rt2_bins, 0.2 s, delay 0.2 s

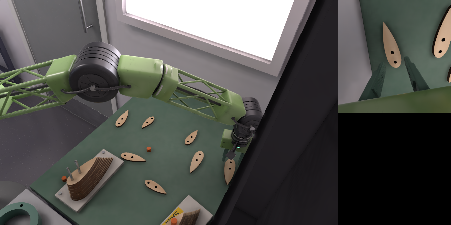R 1144 -103 29, 0 0 -100, -92 39 0, 47. Camera 816 -636 827, 11 71 -70, 99 -11 4

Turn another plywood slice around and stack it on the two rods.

0 128 128 119 128 128 128 140
